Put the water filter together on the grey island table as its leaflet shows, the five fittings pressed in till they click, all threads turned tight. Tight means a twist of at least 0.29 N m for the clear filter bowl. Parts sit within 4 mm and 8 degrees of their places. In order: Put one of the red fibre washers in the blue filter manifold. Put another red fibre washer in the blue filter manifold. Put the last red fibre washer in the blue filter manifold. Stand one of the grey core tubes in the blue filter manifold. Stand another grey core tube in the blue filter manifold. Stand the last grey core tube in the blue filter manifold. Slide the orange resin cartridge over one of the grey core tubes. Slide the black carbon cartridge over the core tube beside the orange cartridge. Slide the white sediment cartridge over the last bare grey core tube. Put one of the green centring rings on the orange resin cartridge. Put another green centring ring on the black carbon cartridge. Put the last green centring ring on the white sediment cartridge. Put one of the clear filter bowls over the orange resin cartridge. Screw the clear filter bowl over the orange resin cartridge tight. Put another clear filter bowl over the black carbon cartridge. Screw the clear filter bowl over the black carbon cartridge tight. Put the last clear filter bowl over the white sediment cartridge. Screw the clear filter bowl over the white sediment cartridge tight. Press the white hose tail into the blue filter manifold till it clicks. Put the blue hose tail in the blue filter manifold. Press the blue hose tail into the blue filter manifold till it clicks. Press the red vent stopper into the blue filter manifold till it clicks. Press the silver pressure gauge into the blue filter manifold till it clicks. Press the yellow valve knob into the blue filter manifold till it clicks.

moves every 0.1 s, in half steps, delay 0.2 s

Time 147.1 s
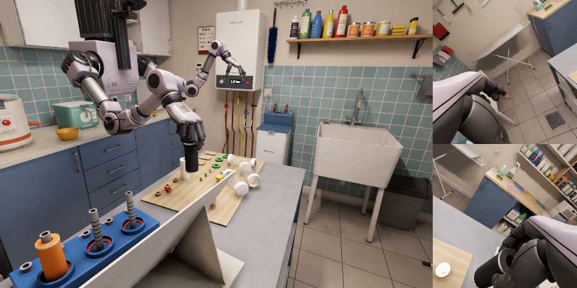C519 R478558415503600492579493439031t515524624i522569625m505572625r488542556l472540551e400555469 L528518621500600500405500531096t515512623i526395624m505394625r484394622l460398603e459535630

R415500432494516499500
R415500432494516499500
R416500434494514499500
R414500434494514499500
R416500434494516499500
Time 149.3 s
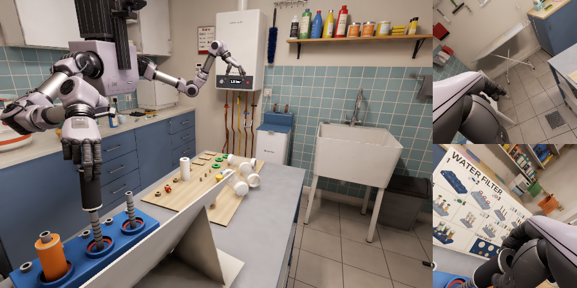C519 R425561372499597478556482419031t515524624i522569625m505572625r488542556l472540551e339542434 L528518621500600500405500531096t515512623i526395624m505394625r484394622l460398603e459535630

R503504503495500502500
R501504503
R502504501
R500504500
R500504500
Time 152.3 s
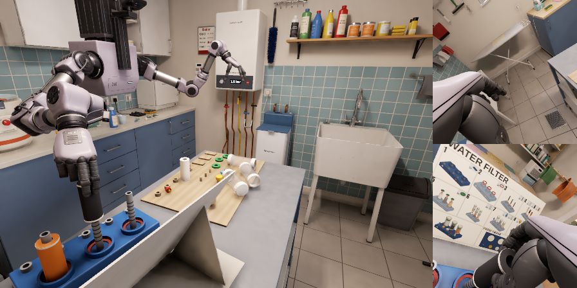C519 R425568368499600495556497417031t515524624i522569625m505572625r488542556l472540551e346543434 L528518621500600500405500531096t515512623i526395624m505394625r484394622l460398603e459535630

R499556502
R499556502
R499558502
R500552500
R500542500
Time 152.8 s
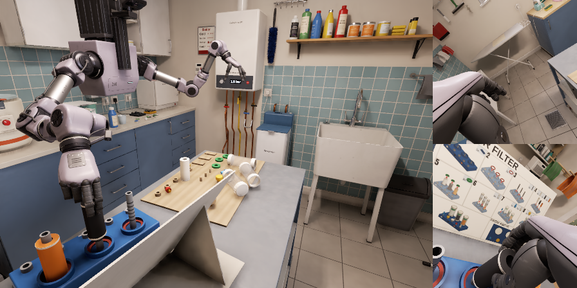C519 R425583368499600496556497417031t515524624i522569625m505572625r488542556l472540551e346549438 L528518621500600500405500531096t515512623i526395624m505394625r484394622l460398603e459535630

R500528500m500488496r500501500l500501500
R500518500
R500510500
R500508500
R500506500t501519496
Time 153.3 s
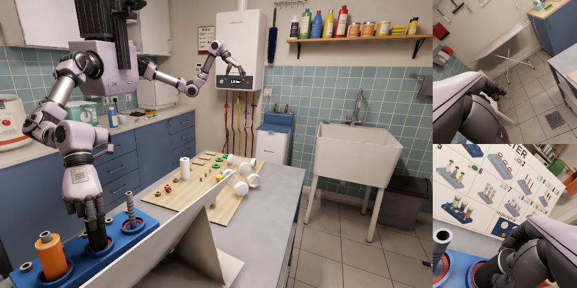C519 R425591368499600496556497417031t515524624i522569625m505572625r488543556l472540551e347553441 L528518621500600500405500531096t515512623i526395624m505394625r484394622l460398603e459535630

hold
R500502500
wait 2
Rt501510498i500496499m500494498
Rt500500499i500500501m500499500
Rt500499500i500501500m500501500
hold
Rt500499500i500501499m500501500
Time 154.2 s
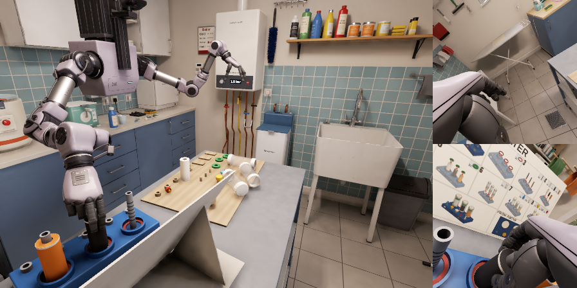C519 R425592368499600496556497417034t514522624i523570626m505572625r488543556l472541551e347554441 L528518621500600500405500531096t515512623i526395624m505394625r484394622l460398603e459535630

Ri500501500m500501500
Rt500495500i500505500m500505500
Rt500495500i501506500m500506500r500498505l500498504
Rm500504500r500497506l500499504
Ri500502500m500501500r500498507l500499504
Rt501500500m500498500r500499505l500499504
Rr500500504l500499504
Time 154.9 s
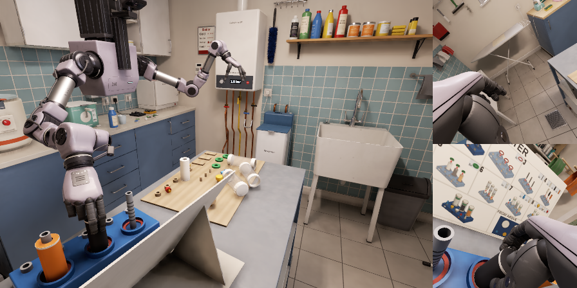C519 R425593368499600496556497417046t514517624i523577625m505579625r488541560l473539554e347554441 L528518621500600500405500531096t515512623i526395624m505394625r484394622l460398603e459535630

R500492500l500499503
R500480500
R500460500r500500501
R502436501
R505426509500496500500t500499500i500501500m500501500
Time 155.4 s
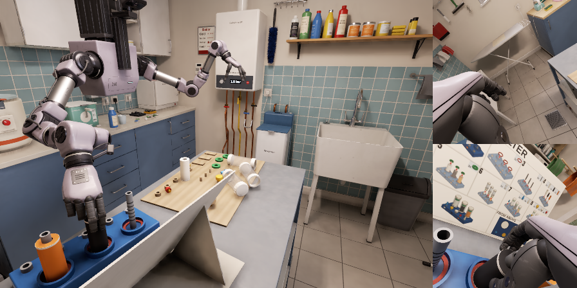C519 R425591368499600496556497417045t515517624i523577625m505577625r489540565l473538559e347553441 L528518621500600500405500531096t515512623i526395624m505394625r484394622l460398603e459535630

R511438525502490501500
R517460550502484501500
R526480576502476501500
R532496592502468501500
R537500601503464499500
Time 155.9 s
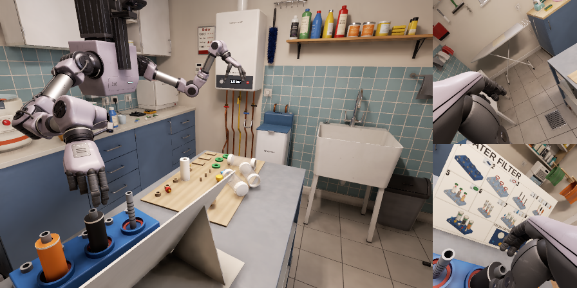C519 R427575374499600496561497421047t515516624i523578625m505578625r489540566l473538559e343547436 L528518620500600500405500531096t515512623i526395624m505394625r484394622l460398603e459535630

R537500605503464499500
R538502608503464499500
R539502606502464501500
R540500604504464502500
R542500605504464500500
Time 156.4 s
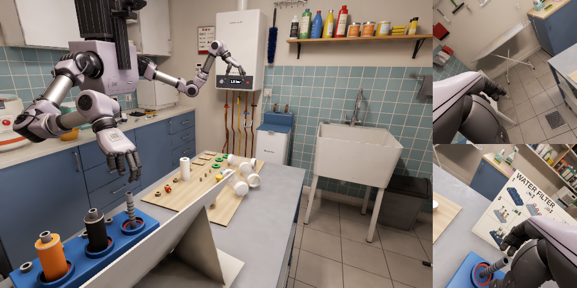C519 R436575400500600497582498443047t515516624i523578625m505578625r489540566l473538559e341552440 L528518621500600500405500531096t515512623i526395624m505394625r484394622l460398603e459535630

R541500607503462499500
R539500606502462501500
R539500606502464501500
R539500606502464501500
R540500604502464501500
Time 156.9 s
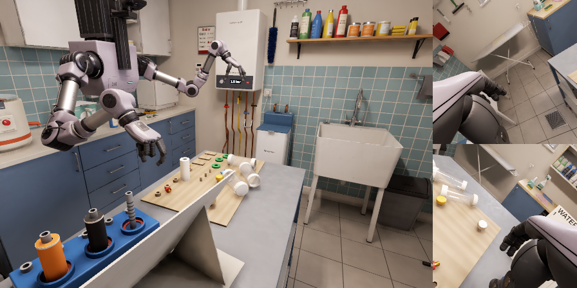C519 R446575428501600498596499473047t515516624i523578625m505578625r489540566l473538559e354566453 L528518621500600500405500531096t515512623i526395624m505394625r484394622l460398603e459535630

R540500604502464501500
R539500606502464501500
R538510604502464501500
R540524604501464503500
R534542593501468503500
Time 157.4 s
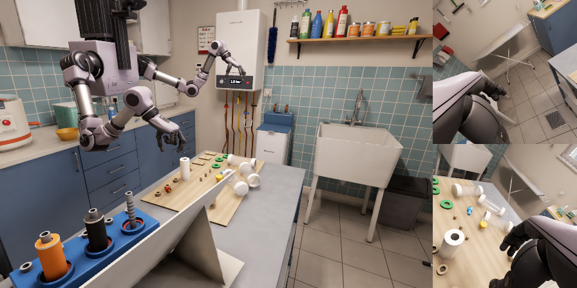C519 R457575455501600499600499505047t515516624i523578625m505578625r489540566l473538559e373575477 L528518621500600500405500531096t515512623i526395624m505394625r484394622l460398603e459535630

R527556574502476501500
R517556550500484500500
R509544528500490500500
R504524511
hold
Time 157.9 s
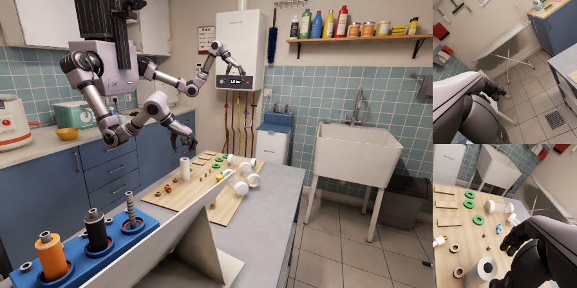C519 R465586477500600500595500530047t515516624i523578625m505578625r489540566l473538559e383578501 L528518621500600500405500531096t515512623i526395624m505394625r484394622l460398603e459535630

hold
hold
hold
R501508498
R501518498
R498532499
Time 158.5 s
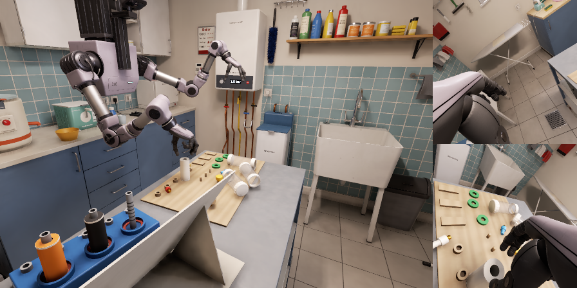C519 R465589478500600500595500532047t515516624i523578625m505578625r489540566l473538559e382578502 L528518621500600500405500531096t515512623i526395624m505394625r484394622l460398603e459535630

R498540499
R498540499
R500532500t500502500i500499500m500498500
R500522500t500505500i500495500m500495500
R500514500m500495500
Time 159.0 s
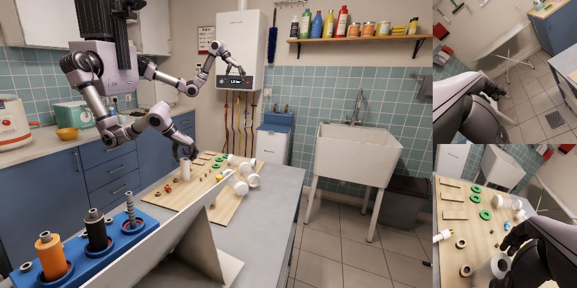C519 R465597478500600500595500532047t515516624i523578625m505578625r489540566l473538559e379580503 L528518621500600500405500531096t515512623i526395624m505394625r484394622l460398603e459535630

Rt500504500i500495500m500495500
Rt500504500i500496500m500495500
Rt500504500i500496500m500495500
Rt500499500i500495500m500499500
Rt500508499i500498500m500497499r500500499
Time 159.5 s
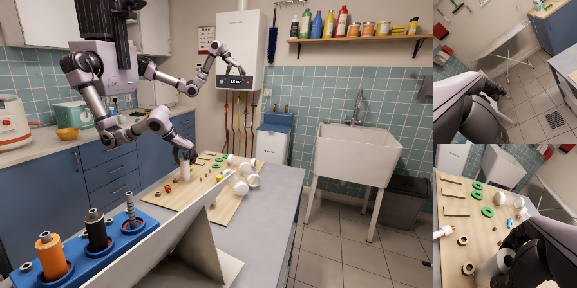C519 R465600478500600500595500532036t515521624i523572625m505572626r489540566l473538559e377580503 L528518621500600500405500531096t515512623i526395624m505394625r484394622l460398603e459535630

Rt501517496i500495498m500493497r500500497l500500498
R500498500t502521495i500494498m500492497
R500488500i499492498m500491497r500500497l500500497
R499472497t502519495i499490498m500489496r500500497
R494446484501504498500l500500498
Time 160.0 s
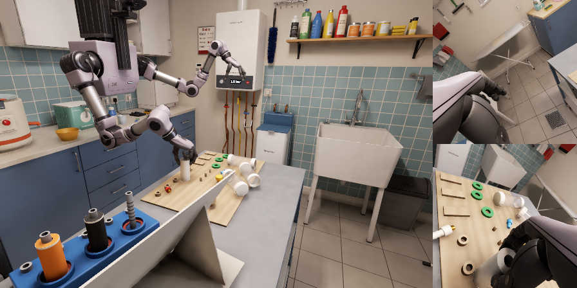C519 R465600478500600500595500532033t515523624i523571625m505571625r489540564l473538558e377580503 L528518621500600500405500531096t515512623i526395624m505394625r484394622l460398603e459535630

R489422466499510497500r500500497l500500498
R484414449499518497500t501520495r500500497l500500498
R480414438498522495500t502521495i499489498m500488497l500501498
R476418429498526495500r500501497l500501498
R475418425498526495500m500488496l500501498
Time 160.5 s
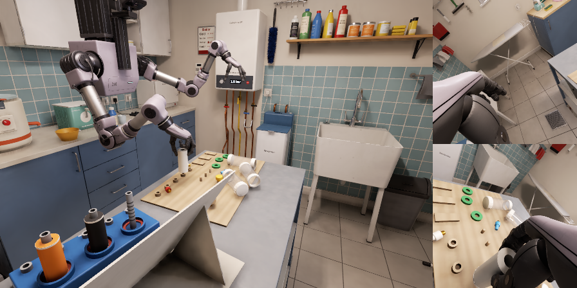C519 R463585472502600500597499525033t515523624i523570625m505570625r489540559l473538554e379579496 L528518621500600500405500531096t515512623i526395624m505394625r484394622l460398603e459535630

R476424423497526497500
R474426418497528497500t502522494r500501499l500501499
R472438412495532496500
R469452404496534494500
R466474403496534494500
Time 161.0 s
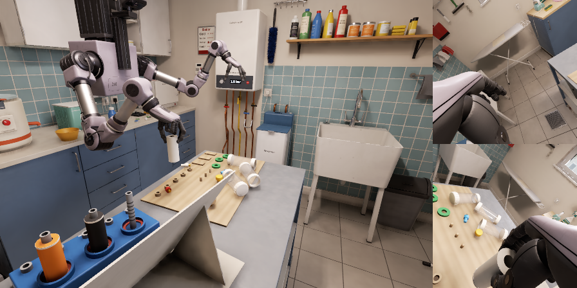C519 R457565452505600496600495502032t515522624i522570625m505570625r488541556l472539552e375573472 L528518621500600500405500531096t515512623i526395624m505394625r484394622l460398603e459535630

R465490395494536495500
R467500396494538495500
R468502397494538495500
R467502396491538496500
R467500396491536496500
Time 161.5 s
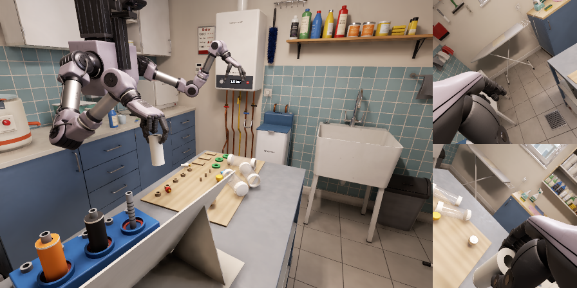C519 R448558426508599490595489470032t515522624i522570625m505570625r488542556l472540551e358562450 L528518621500600500405500531096t515512623i526395624m505394625r484394622l460398603e459535630

R469500402493536497500
R471502410492532498500
R479506431494524499500
R484508453494518499500
R493510477
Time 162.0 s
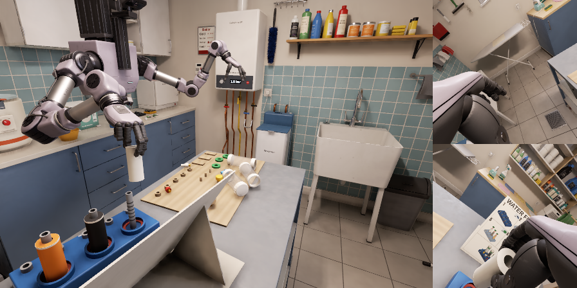C519 R440558399506598481580484442032t515522624i522570625m505570625r488542556l472540551e346552440 L528518621500600500405500531096t515512623i526395624m505394625r484394622l460398603e459535630

R498514495
R500510500500500500500
R500508500
hold
hold
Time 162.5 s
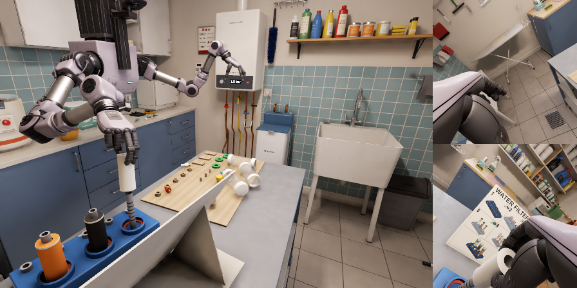C519 R438561393505598479575482436032t515522624i522570625m505570625r488542556l472540551e345552440 L528518621500600500405500531096t515512623i526395624m505394625r484394622l460398603e459535630

hold
hold
R501502503
R501504503498500499500
R499504502
R499504502498500499500
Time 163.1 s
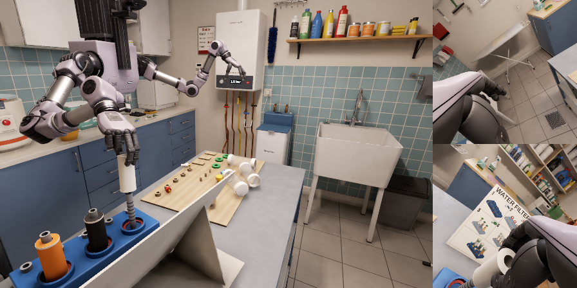C519 R438561393505598478575482436032t515522624i522570625m505570625r488542556l472540551e345552440 L528518621500600500405500531096t515512623i526395624m505394625r484394622l460398603e459535630

R499504502
R500506500
hold
R500502500
R501502498
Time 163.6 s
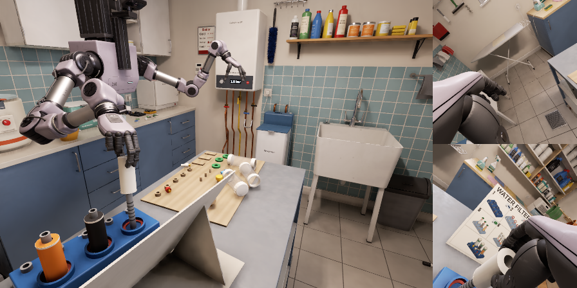C519 R438563393506597477575481437032t515522624i522570625m505570625r488542556l472540551e345553441 L528518621500600500405500531096t515512623i526395624m505394625r484394622l460398603e459535630

hold
R500500496
R500500496
R501502494504500500500
R503502493510500502500
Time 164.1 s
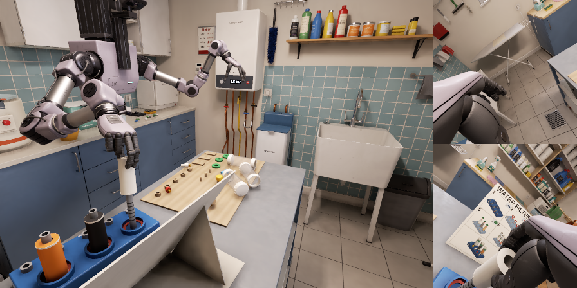C519 R438563392506597477575481437032t515522624i522570625m505570625r488542556l472540551e345553441 L528518621500600500405500531096t515512623i526395624m505394625r484394622l460398603e459535630

R503500488514500504500
R503502488514500502500
R501504487514500502500
R503504488514500504500
R503504488514500504500
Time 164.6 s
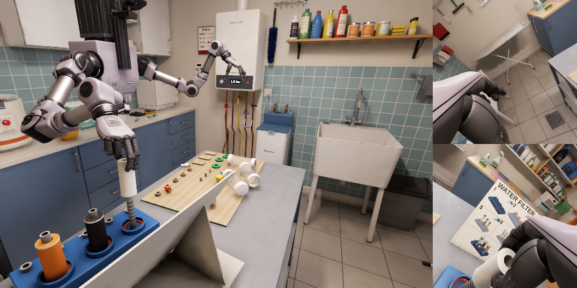C519 R438564390504599487575489435032t515522624i522570625m505570625r488542556l472540551e347551440 L528518621500600500405500531096t515512623i526395624m505394625r484394622l460398603e459535630

R502506490514500504500
R502504492510500502500
R503504495506500501500
hold
hold
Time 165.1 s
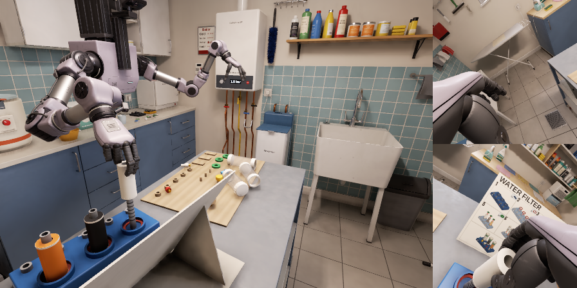C519 R439565388501600499576498434032t515522624i522570625m505570625r488542556l472540551e352550438 L528518621500600500405500531096t515512623i526395624m505394625r484394622l460398603e459535630

hold
R500506500
R500516500
R500534500
R500548500
R500556500
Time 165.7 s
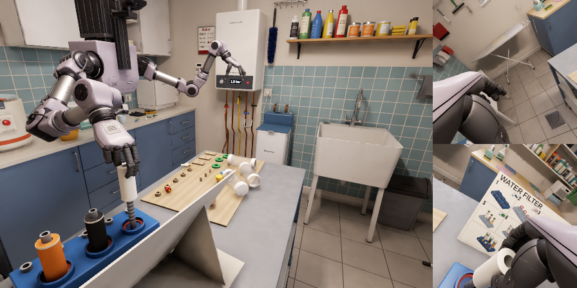C519 R439567388501600499575499434032t515522624i522570625m505570625r488542556l472540551e352550439 L528518621500600500405500531096t515512623i526395624m505394625r484394622l460398603e459535630

R500558500
R500558500
R500556500
R501548498
R500542500i500493498r500501500l500501499
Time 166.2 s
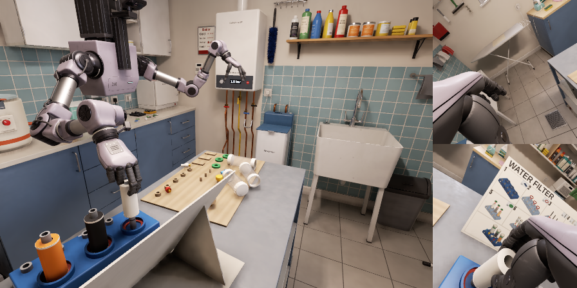C519 R439581388501600499575499434032t515523624i522569625m505570625r488542556l472540551e351556443 L528518621500600500405500531096t515512623i526395624m505394625r484394622l460398603e459535630

R500528500
R500518500
R501510498
R500508500
R500506500
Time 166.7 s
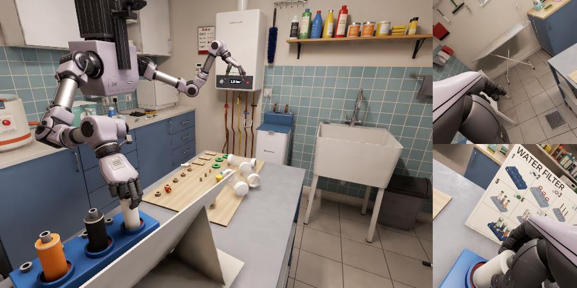C519 R439591388501600499576499434031t515523624i522567625m505570625r488543556l472541551e352559446 L528518621500600500405500531096t515512623i526395624m505394625r484394622l460398603e459535630

R500506500
hold
hold
R500500500
hold
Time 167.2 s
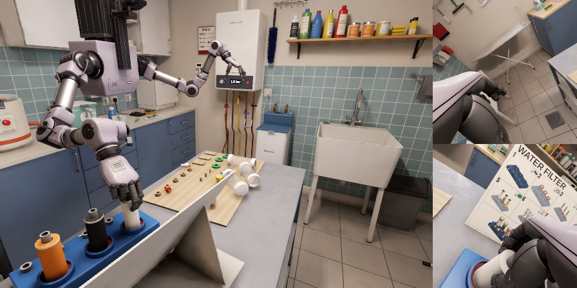C519 R439592388501600499575499434031t516523624i522567625m505570625r488543556l472541550e352560447 L528518621500600500405500531096t515512623i526395624m505394625r484394622l460398603e459535630

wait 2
Rt501518496i500495499m500489497
R500502500t500508499i500498500m500495499
R498502499t500499500i500501500m500501500
R497504501
Ri500501500
Rt500499500i500501500m500501500
Rt500498500i500502500m500502500
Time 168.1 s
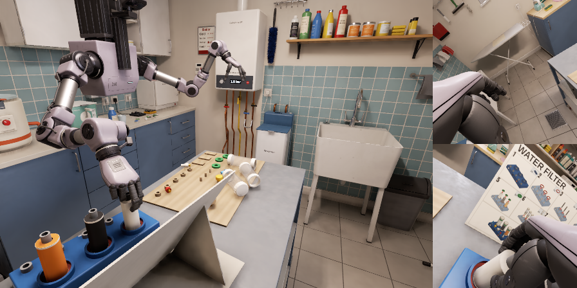C519 R439592388501600499575499434034t515521624i522569625m505572626r488543556l472541550e352560447 L528518621500600500405500531096t515512623i526395624m505394625r484394622l460398603e459535630

Rt500494500i501507500m500506500r500499502l500499502
Rt500495500m500505500r500499505l500499504
Rt500498500m500503500r500499505l500499504
Ri500502500r500499505l500499505
Rr500499505l500499504
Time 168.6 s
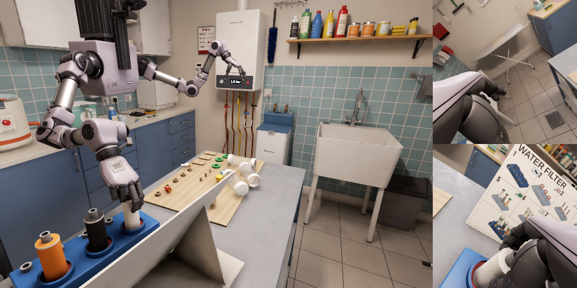C519 R439593388501600499575499434045t515516624i523575625m505577626r488542559l472540553e352560447 L528518621500600500405500531096t515512623i526395624m505394625r484394622l460398603e459535630

R501498498r500499504l500499504
R500490500r500499503l500499503
R500480500
R500464500
R502448501t500499500i500501500
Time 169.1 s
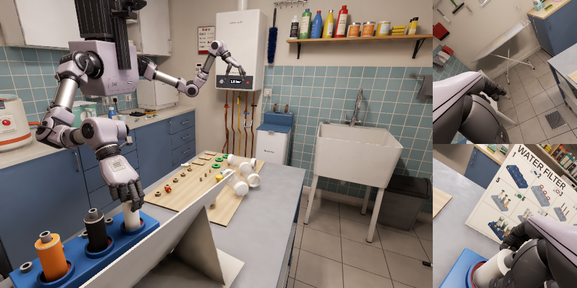C519 R439591388501600499575499434045t515517624i523576625m505577626r489540566l473538559e352559447 L528518621500600500405500531096t515512623i526395624m505394625r484394622l460398603e459535630

R512448512500496500500t500497500i500503500m500502499
R525460527502490501500
R542478548502482501500m500502500
R557490566500476500500i500501500
R567498579500472500500
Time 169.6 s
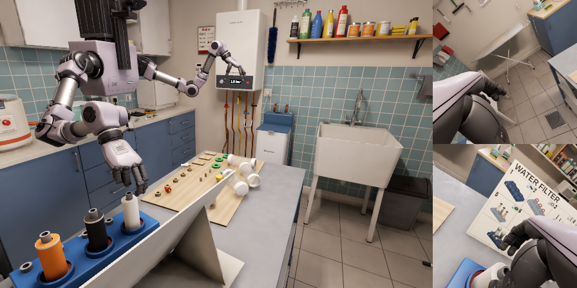C519 R442580392501600499578499438050t515514624i523579625m505579625r489540566l473538560e354557444 L528518621500600500405500531096t515512623i526395624m505394625r484394622l460398603e459535630

R571500584500470500500
R570500583500470500500
R571500584502468501500
R568500578502470501500
R560498570500474500500
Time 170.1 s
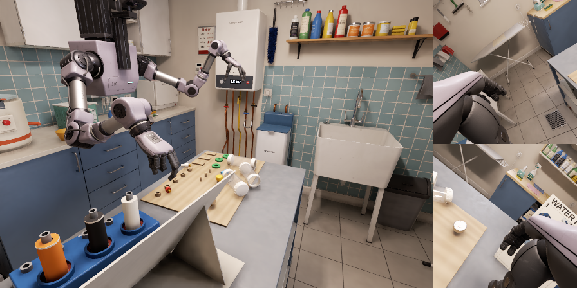C519 R460580413501600499592499460051t515514624i523579625m505580625r489540566l473538560e370564456 L528518621500600500405500531096t515512623i526395624m505394625r484394622l460398603e459535630

R544500553500480500500
R528500535500488500500
R513500515500494500500
hold
R500500500
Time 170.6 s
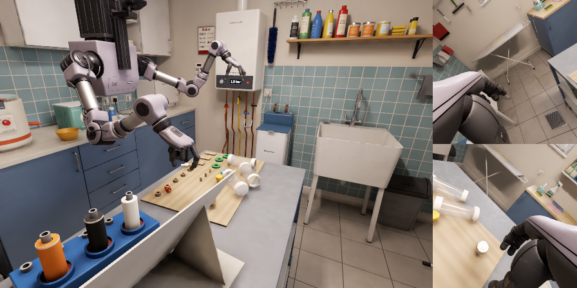C519 R472580427500600500598500478051t515514624i523579625m505580625r489540566l473538560e384565467 L528518620500600500405500531096t515512623i526395624m505394625r484394622l460398603e459535630

hold
hold
B495499507
B486496522
B474491541
B465487556
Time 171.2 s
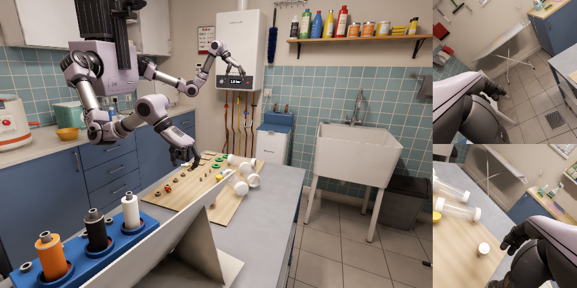C519 R473579428501600500598499479051t515514624i523579625m505580625r489540566l473538560e385565468 L527518621500600500405500530096t515512623i526395624m505394625r484394622l460398603e458535631

B459485564
B459485565
B462487560
B468489551
B478493534
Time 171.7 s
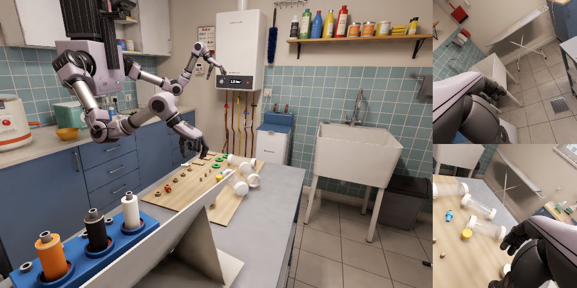C519 R478580452500600500600500498051t515514624i523579625m505580625r489540566l473538560e385565474 L494518652500600500401500511096t515512623i526395624m505394625r484394622l460398603e425535648

R503498499 B490497516
hold
hold
hold
hold
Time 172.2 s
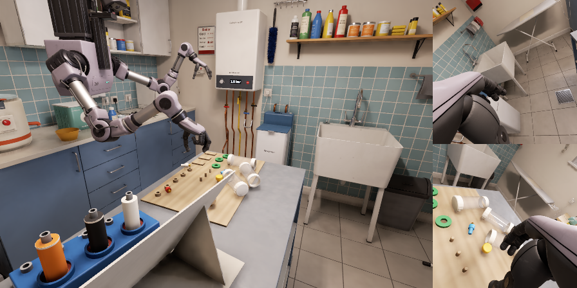C519 R480580466500600500600500509051t515514624i523579625m505580625r489540566l473538560e384565478 L474518667500600500400500500096t515512623i526395624m505394625r484394622l460398603e404535655

hold
R505500509500498500500
R510500522500494500500
R519500544500486500500
R526500563500480500500
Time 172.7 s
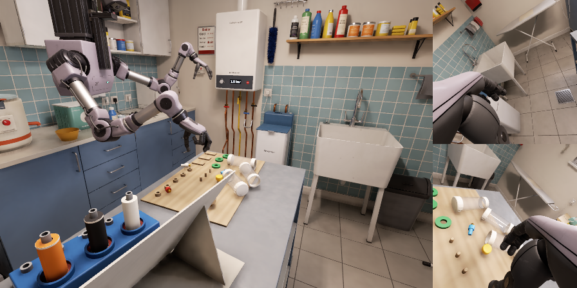C519 R480580467500600500599500510051t515514624i523579625m505580625r489540566l473538560e384565478 L474518667500600500400500500096t515512623i526395624m505394625r484394622l460398603e405535655

R534500578500476500500
R538502588500474500500
R538512590500474500500
R536526589500474500500
R536544583500474500500
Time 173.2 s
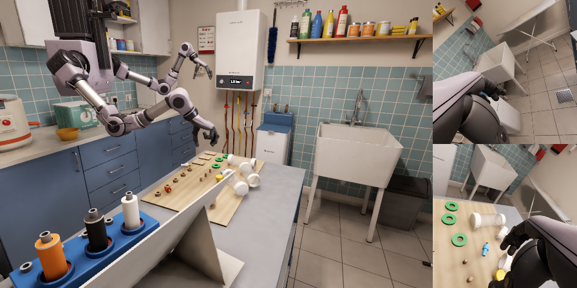C519 R488580485500600500596500530051t515514624i523579625m505580625r489540566l473538560e392563491 L474518667500600500400500500096t515512623i526395624m505394625r484394622l460398603e405535655

R534558575500476500500
R530570569500478500500
R525574560500482500500
R521576549501486498500
R515572538501490498500
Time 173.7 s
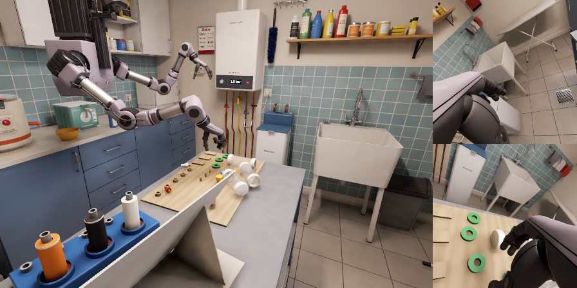C519 R497594506499600500587501550051t515514624i523579625m505580625r489540566l473538560e399558504 L474518667500600500400500500096t515512623i526395624m505394625r484394622l460398603e405535655

R510554522499494497500
R505534509
R500516500500500500500
hold
R501500498
